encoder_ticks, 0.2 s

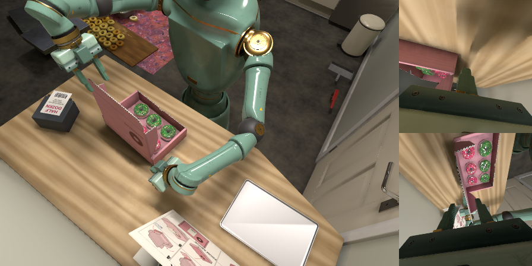R joints 117 5 -65 44 149 -133 8, 602 -20 327, -4 37 -93, -100 1 5, 45. L joints 76 35 -50 60 133 -104 -40, 629 208 68, 0 -68 -74, 100 0 -1, 0. Torso joints 239. Base. Camera 832 487 873, -45 -27 -85, -62 78 8
3376,2101,1314,2545,3741,533,2134,45,2913,2444,1476,2735,3559,863,1597,0,239,0,0,2048

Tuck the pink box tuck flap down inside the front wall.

3372,2098,1312,2552,3733,539,2136,45,2908,2443,1477,2737,3553,869,1593,0,239,0,0,2048
